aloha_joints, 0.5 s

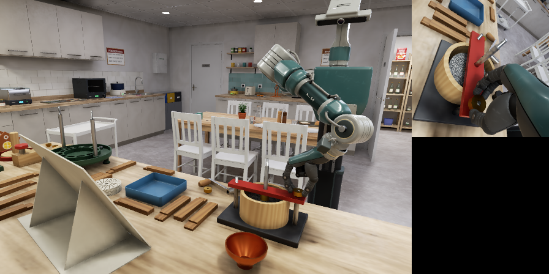R joints 104 0 -128 73 111 -97 168, 534 -21 130, -2 -2 -100, -29 -96 2, 23, tips 15 29 123, 24 66 124, 6 67 124, -10 41 58, -21 40 52. Torso joints 818. Base. Camera 1244 93 447, -84 -49 -24, -51 86 1
[1.814, -0.003, -2.242, 1.268, 1.930, -1.693, 2.939, 0.24, 0.015, 0.029, 0.123, 0.024, 0.066, 0.124, 0.006, 0.067, 0.124, -0.010, 0.041, 0.058, -0.021, 0.040, 0.052, 0.818, 0.000, 0.000, 0.000]

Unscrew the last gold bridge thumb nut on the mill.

[1.788, 0.270, -2.079, 1.788, 1.184, -1.517, 2.319, 0.08, 0.019, 0.063, 0.108, 0.021, 0.050, 0.119, 0.006, 0.050, 0.117, -0.010, 0.042, 0.056, -0.022, 0.042, 0.051, 0.817, 0.000, 0.000, 0.000]
